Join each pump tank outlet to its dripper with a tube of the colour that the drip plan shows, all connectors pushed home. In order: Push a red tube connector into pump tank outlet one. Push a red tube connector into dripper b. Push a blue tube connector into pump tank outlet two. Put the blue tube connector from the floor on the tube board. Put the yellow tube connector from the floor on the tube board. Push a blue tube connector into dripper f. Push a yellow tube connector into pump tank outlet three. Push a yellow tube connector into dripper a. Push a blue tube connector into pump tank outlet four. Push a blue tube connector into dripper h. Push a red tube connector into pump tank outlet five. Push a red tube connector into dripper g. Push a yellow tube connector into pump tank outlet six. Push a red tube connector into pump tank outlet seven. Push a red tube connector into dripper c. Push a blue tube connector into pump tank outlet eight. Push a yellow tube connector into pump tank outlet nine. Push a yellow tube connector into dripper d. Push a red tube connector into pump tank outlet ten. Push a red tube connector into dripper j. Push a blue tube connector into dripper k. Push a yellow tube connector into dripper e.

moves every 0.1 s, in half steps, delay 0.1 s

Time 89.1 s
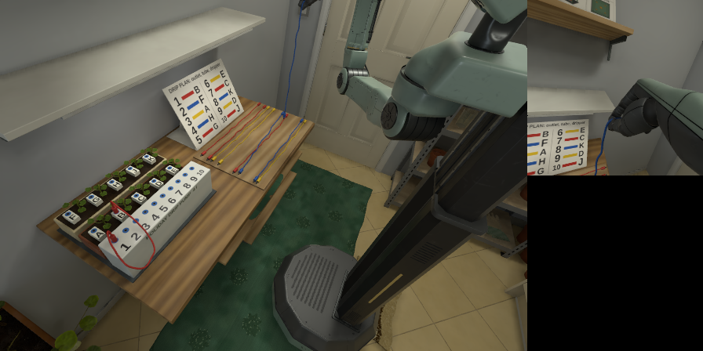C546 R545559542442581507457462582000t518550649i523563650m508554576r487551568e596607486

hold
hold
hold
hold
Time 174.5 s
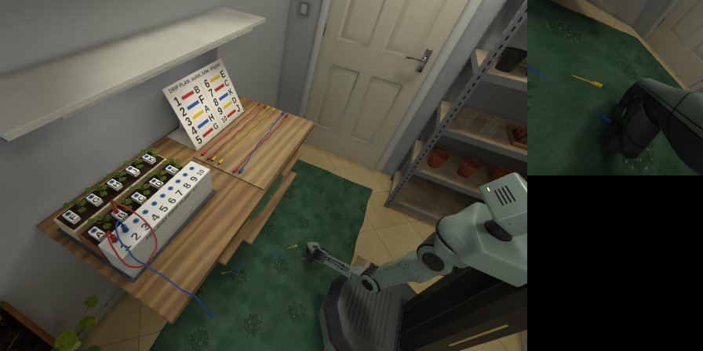C546 R610899453500600501500499600013t522534629i523579630m508552589r487548580e653785370

hold
hold
hold
R490510500
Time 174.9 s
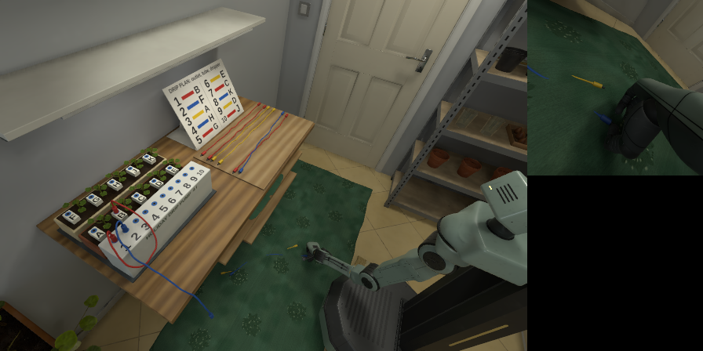C546 R610899453500600501500499600013t522534629i523579630m508552589r487548580e653785370

R479520498498498500500
R484520499
R494518501e476484530
R498516500e476484530
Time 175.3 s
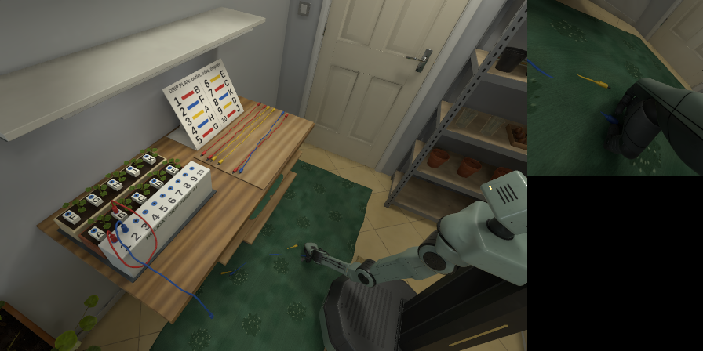C546 R607903453500600500499500600013t522534629i523579630m508552589r487548580e647782377

R500512500
R500508500
hold
hold
